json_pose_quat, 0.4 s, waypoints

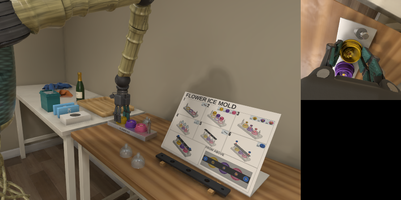R 715 -128 56, 1 0 -100, 98 -22 1, 56. Base. Camera -172 -769 451, 86 44 -25, 47 -88 6
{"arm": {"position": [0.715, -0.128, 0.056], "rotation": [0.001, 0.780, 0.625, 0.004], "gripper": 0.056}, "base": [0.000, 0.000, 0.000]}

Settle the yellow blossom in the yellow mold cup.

{"arm": {"position": [0.715, -0.128, 0.073], "gripper": 0.048}}
